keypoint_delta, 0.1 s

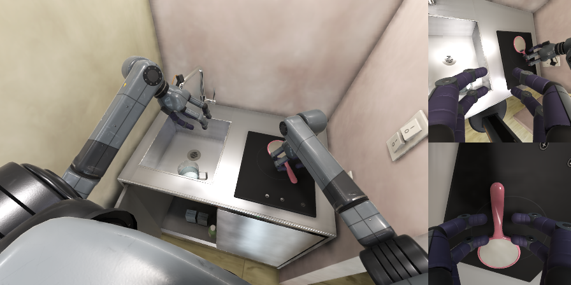R 323 753 480, 0 100 1, -98 0 -18, 41, tips 22 -30 156, 22 30 156, -22 30 156, -22 -30 156. L -56 534 529, 58 81 8, 76 -49 -43, 49, tips 22 34 176, 22 -34 176, -22 -34 176, -22 34 176. Camera 1638, 0 78 63, 100 0 0

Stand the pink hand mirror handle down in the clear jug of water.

R504508481504501500495501499t500500500i500500500m500500500r500500500 L500500500503498499496503503t500500500i500500500m500500500r500500500
